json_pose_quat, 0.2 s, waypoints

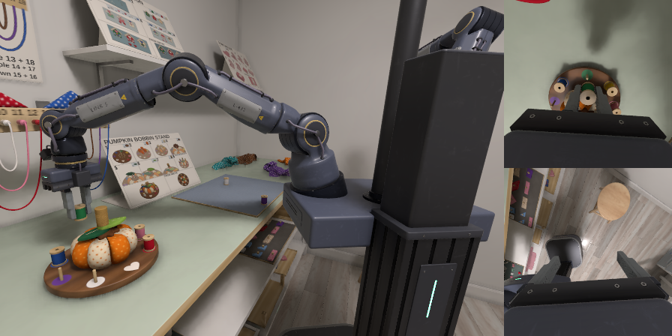R 407 -366 372, 0 0 -100, 0 -100 0, 110. L 27 797 118, 0 -1 -100, 85 -53 1, 26. Base. Camera -573 421 378, 97 -12 -23, -11 -99 3
{"right": {"position": [0.407, -0.366, 0.372], "rotation": [0.000, 1.000, 0.000, -0.001], "gripper": 0.110}, "left": {"position": [0.027, 0.797, 0.118], "rotation": [0.004, 0.873, 0.487, 0.000], "gripper": 0.026}, "base": [0.000, 0.000, 0.000]}

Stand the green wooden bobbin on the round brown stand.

{"right": {"position": [0.407, -0.367, 0.372]}, "left": {"position": [0.025, 0.801, 0.085], "rotation": [-0.001, 0.873, 0.487, 0.001], "gripper": 0.000}}
